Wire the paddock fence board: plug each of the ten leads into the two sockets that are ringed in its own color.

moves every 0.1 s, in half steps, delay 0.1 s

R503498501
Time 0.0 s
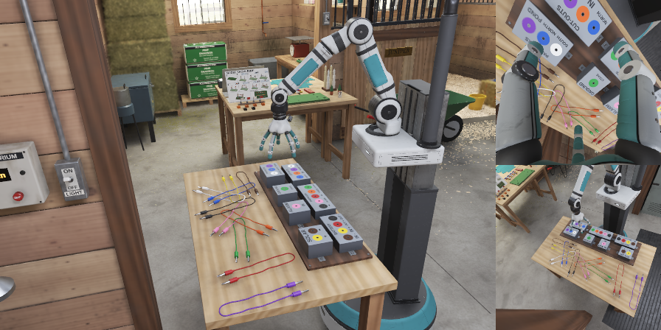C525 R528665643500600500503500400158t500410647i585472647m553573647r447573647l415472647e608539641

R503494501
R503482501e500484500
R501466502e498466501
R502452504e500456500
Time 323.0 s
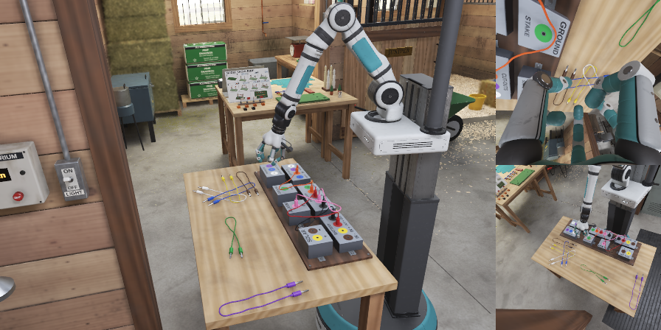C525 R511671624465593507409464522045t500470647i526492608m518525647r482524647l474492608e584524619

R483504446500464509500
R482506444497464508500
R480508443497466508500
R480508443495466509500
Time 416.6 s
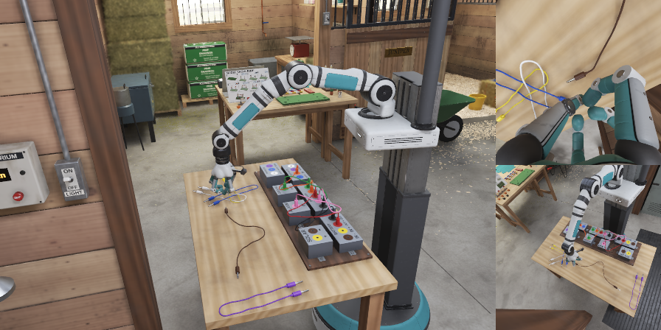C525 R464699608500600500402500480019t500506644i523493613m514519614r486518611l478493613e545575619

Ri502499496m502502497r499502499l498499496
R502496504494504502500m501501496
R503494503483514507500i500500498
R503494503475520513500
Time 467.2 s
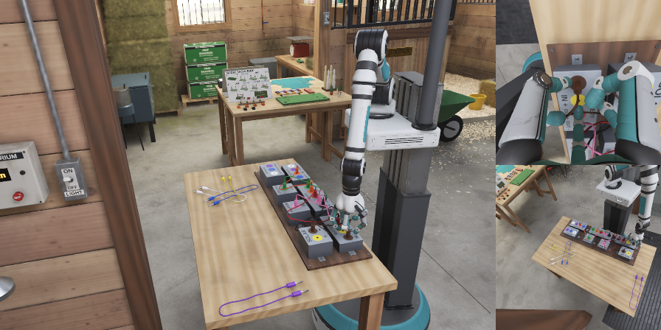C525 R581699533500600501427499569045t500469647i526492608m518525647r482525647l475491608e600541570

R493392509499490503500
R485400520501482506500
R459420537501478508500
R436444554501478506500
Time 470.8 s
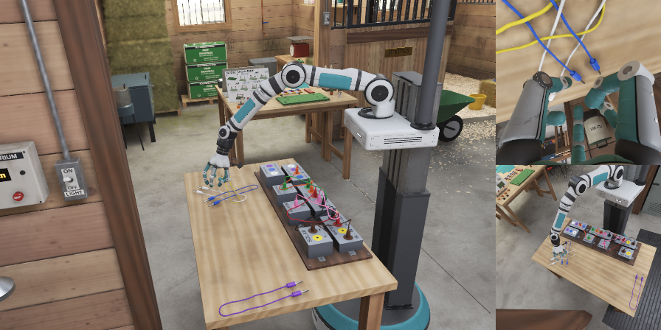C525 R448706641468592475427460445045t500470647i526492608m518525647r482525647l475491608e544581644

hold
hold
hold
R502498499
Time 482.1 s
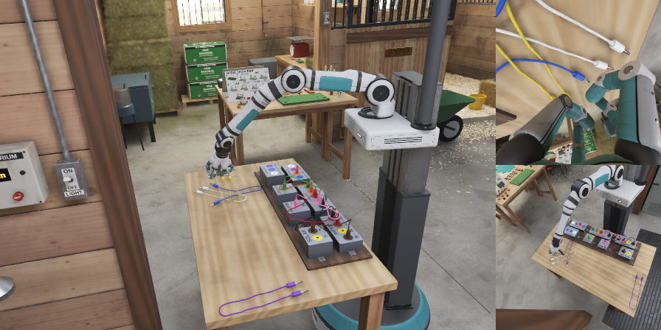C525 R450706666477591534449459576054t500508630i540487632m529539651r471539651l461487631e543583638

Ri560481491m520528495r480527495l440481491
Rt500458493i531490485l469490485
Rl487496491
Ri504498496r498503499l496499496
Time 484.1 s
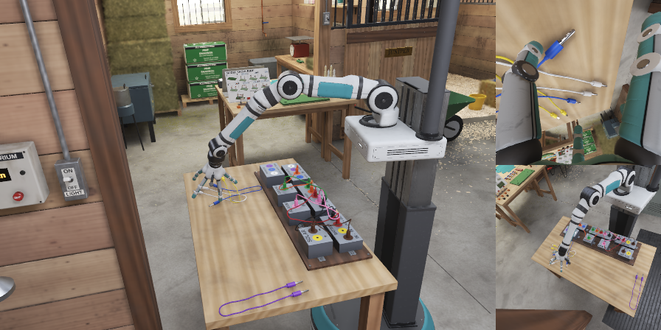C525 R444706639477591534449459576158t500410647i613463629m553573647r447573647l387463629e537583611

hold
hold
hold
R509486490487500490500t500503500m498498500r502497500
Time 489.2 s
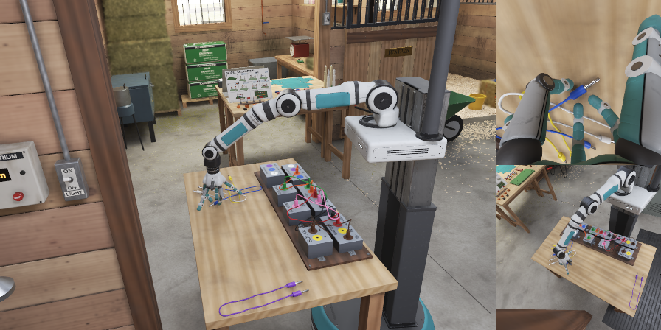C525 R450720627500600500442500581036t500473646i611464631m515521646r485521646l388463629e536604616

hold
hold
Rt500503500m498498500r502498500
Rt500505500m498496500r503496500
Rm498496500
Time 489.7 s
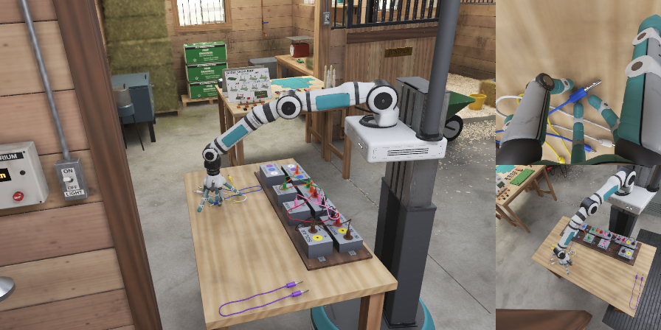C525 R450721627500600500442500581036t500474646i611464631m515521646r485521646l388463629e536605616

Rt500505500m497496500r503496500
Rt500505500m497496500r503496500
Rt500505500m497496500r503496500
Rt500505500m497496500r503496500
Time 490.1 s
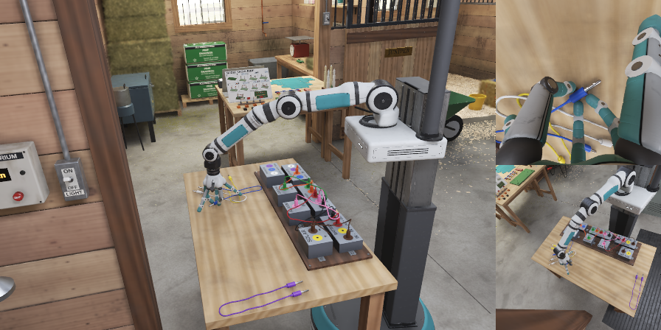C525 R450721627500600500442500581024t500480647i611464631m512516647r488516647l388463629e536604616

Rt500505500m497496500r503496500
Rt500505500m497496500r503496500
Rt500500499m497495500r500499500
Rt500513492i500500499m493490493r507490493l502501502
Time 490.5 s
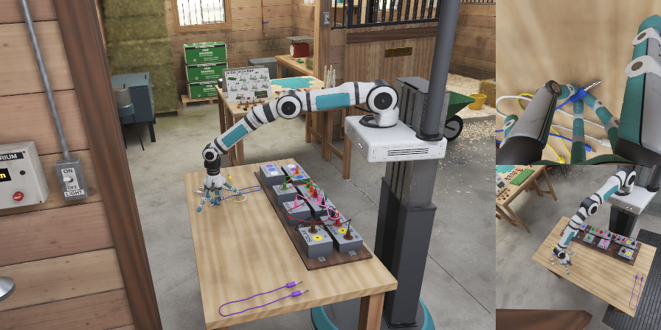C525 R450721627500600500442500581015t500485647i611464631m509513647r491513647l388463629e536604616

Rt500525482i498501502m487482484r514481484l505502505
Rt500533473i495502505m483476476r518475477l506502505
Rt500532474i494502505m484477478r516476479l506502505
Rt500531475i494502505m485477480l506502505
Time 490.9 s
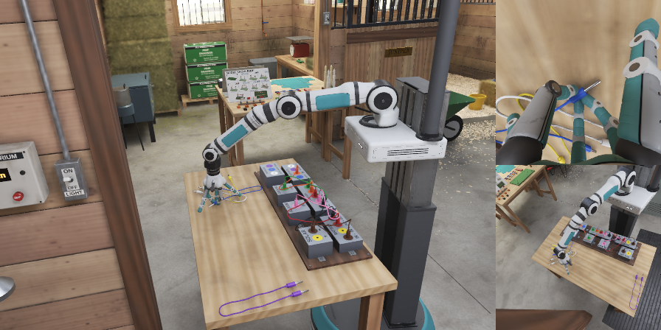C525 R450721627500600500442500581010t500487645i607465634m507511645r494511645l392465634e536604616

Rt500530476i495502504l506502505
Ri496501503r514476480l506502505
hold
hold
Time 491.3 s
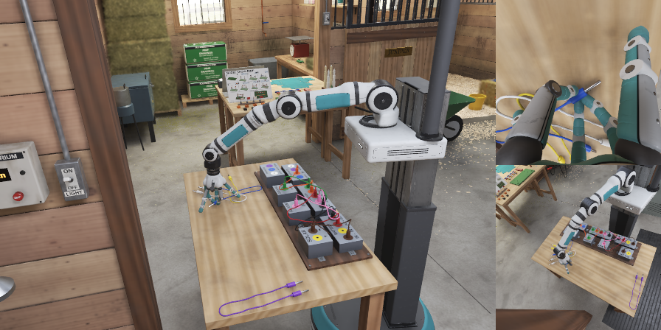C525 R450721627500600500442500581010t500487645i601467639m507511645r493511645l399467639e536604616

R503482501
R503464501i499501501m486476480
R503440501
R504422500
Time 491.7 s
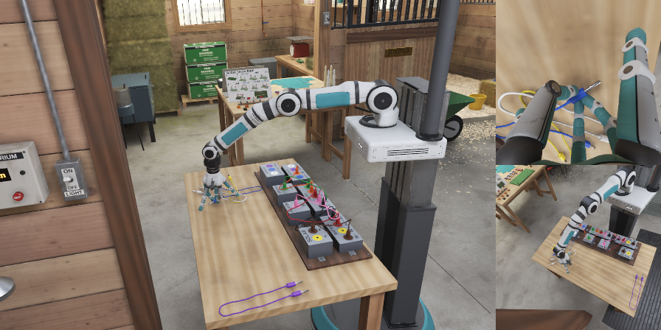C525 R450718627500600500442500581010t500487645i600467640m507511645r493511645l400468640e536600616

R506404504501498502500
R509398507
R513394514502498504500m487475480r513475480
R517396519502498504500
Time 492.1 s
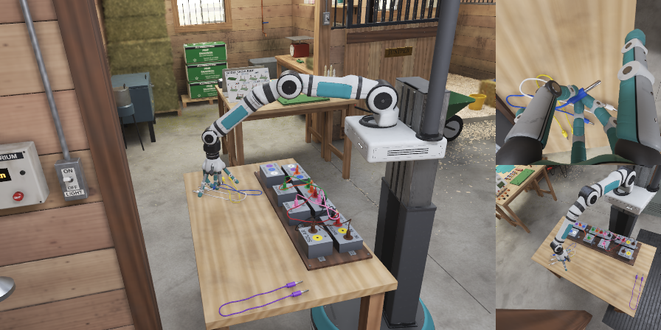C525 R451696628498600500441499581010t500487645i600468640m507511645r493511645l400468640e539576616

R520396522500498504500
R523398523501500506500
R526400526501500508500
R526400526503500507500
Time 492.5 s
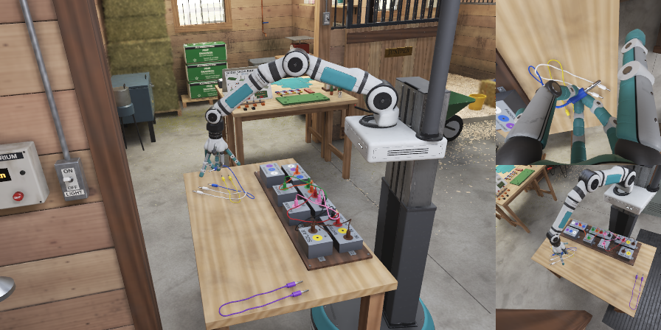C525 R455676632494600501440496580010t500487645i600468640m507511645r493511645l400468640e545560617

R527400527503500507500
R527400527502500510500
R526400526503500512500
R524398525504500514500
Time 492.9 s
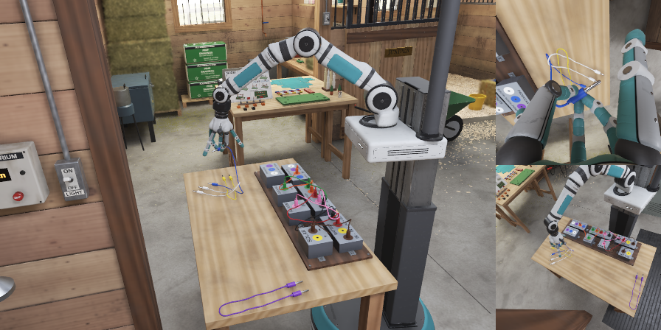C525 R460654638486599503441490580010t500487645i600468640m507511645r493511645l400468640e556543618

R523398523504500514500m488475480r512475480
R522398521506500513500
R519398518506500515500
R518398516505500517500
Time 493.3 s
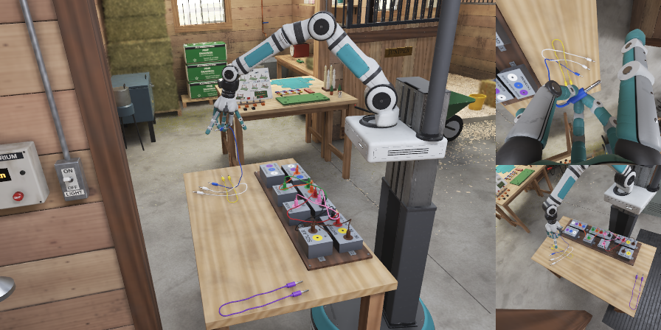C525 R464632643476597506442481579010t500487645i600468640m507511645r493511645l400468640e570529617

R517396514505498517500
R515394513508498518500
R513396510508498518500
R512396508508498518500m489474480r511474480
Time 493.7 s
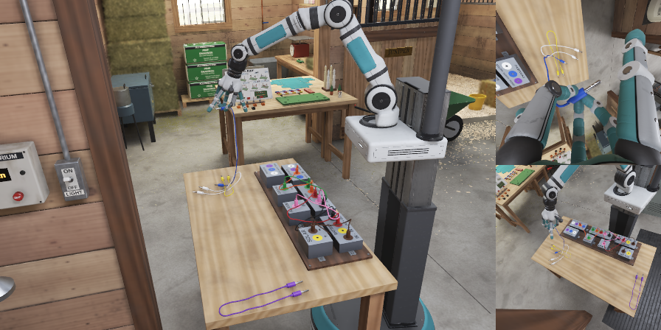C525 R467610646463592510445469578010t500487645i600468640m507511645r493511645l400468640e584519614

R509396507509498520500
R507396506507496521500
R506402504507496521500
R506412504507498517500
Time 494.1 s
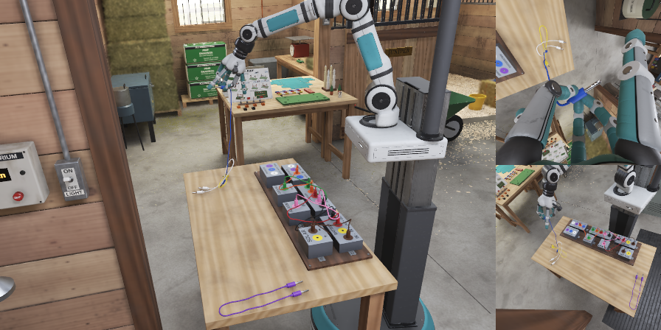C525 R468587648449585514449457574010t500487645i600468640m507511645r493511645l400468640e596514611

R505448502506498508500
R503482501502500504500
hold
hold
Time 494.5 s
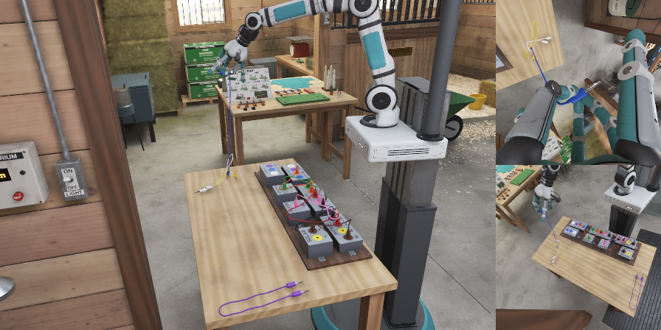C525 R469575648442580517452450572010t500487645i600468640m507511645r493510645l400468640e602512610

hold
hold
hold
hold
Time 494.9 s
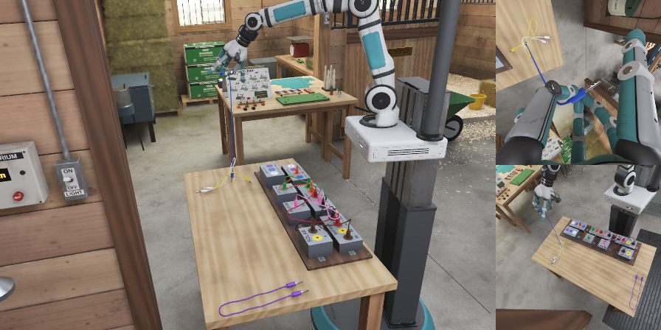C525 R469575648442580517452450572010t500487645i600468640m507511645r493510645l400468640e602512610

hold
hold
Rm490474480r510474481
hold
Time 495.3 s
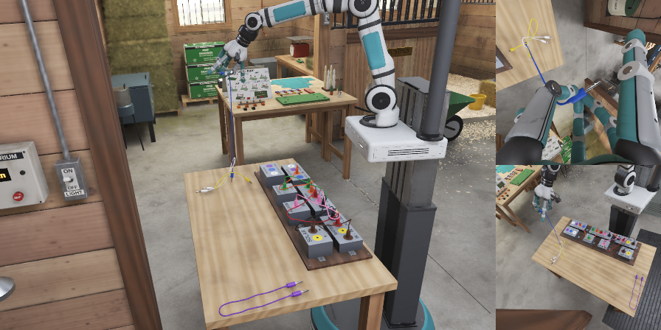C525 R468575648442580517452450572010t500487645i600468640m507511645r493510645l400468640e602512610

hold
R508498514500502500500
R512496528500504500500
R516496537500506500500
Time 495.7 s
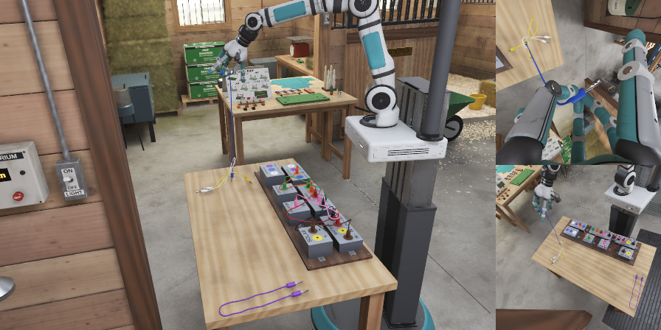C525 R469575649442580517453450573010t500487645i600468640m507510645r493510645l400468640e602512610

R517496545501508502500
R519496553501510502500
R521494558502512499500
R523492562502512499500
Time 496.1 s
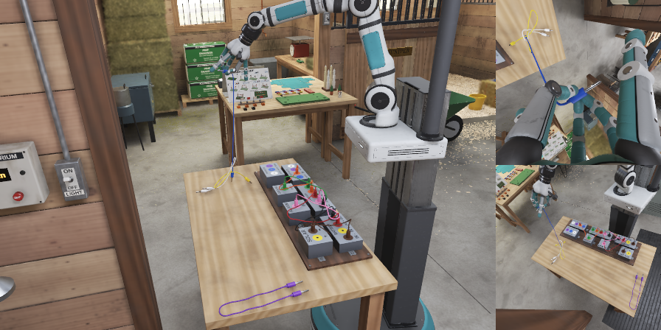C525 R472574660443579521458450576010t500487645i600468640m507510645r493510645l400468640e603512612

R523488562501512502500m491474480r509474481
R521484558502510504500
R519482555502510504500
R516484547502510504500
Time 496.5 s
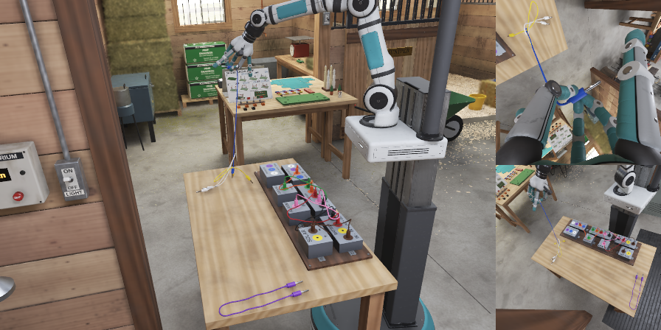C525 R477572674444578526465449578010t500486645i600468640m507510645r493510645l400468640e603512613

R512486538503508501500
R511490530503506501500
R509492520
R507494512501502502500
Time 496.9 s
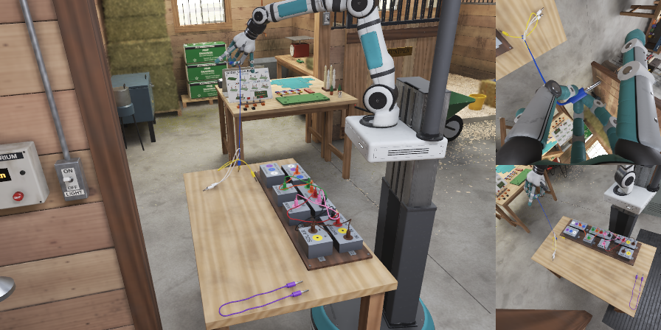C525 R478570681444577530470447579010t500486645i600468640m507510645r493510645l400468640e603512614

hold
Rm492474480
hold
hold
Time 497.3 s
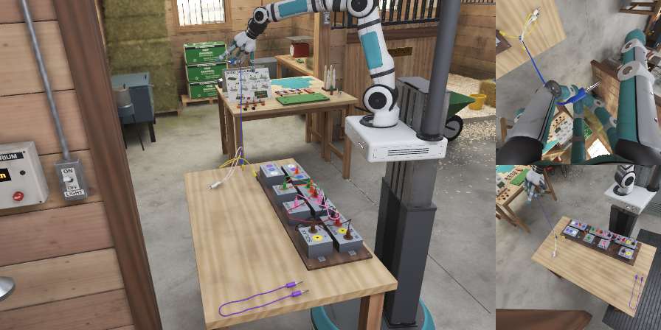C525 R479570683444577531471447579010t500486645i600468640m507510645r493510645l400468640e603512615

hold
hold
R496498486500498500500
R489498474500494500500
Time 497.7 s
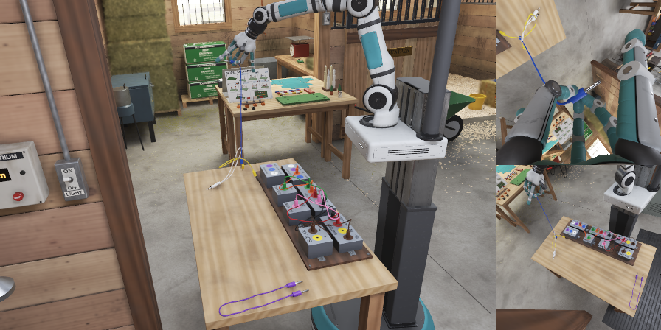C525 R479570682444577531471447579010t500486645i600468640m507510645r493510645l400468640e603512614

R483498461500492500500m493474481r508474481
R480498454500490500500
R476498449500490500500
R472496445498490501500
